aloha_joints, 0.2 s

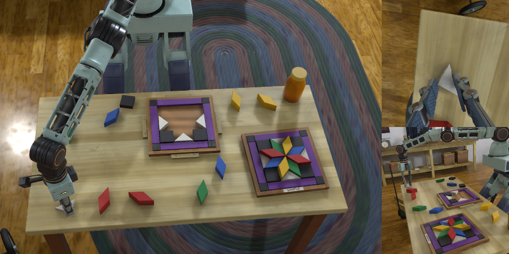R joints 15 81 -26 31 27 71 38, 685 -256 33, 1 -1 -100, -91 -41 -1, 30. Torso joints 303. Base. Camera 1348 -12 1334, -57 9 -81, 10 99 4
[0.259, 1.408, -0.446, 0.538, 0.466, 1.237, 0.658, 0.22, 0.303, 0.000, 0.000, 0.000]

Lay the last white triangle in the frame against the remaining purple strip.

[0.257, 1.395, -0.446, 0.548, 0.464, 1.241, 0.656, 0.18, 0.303, 0.000, 0.000, 0.000]
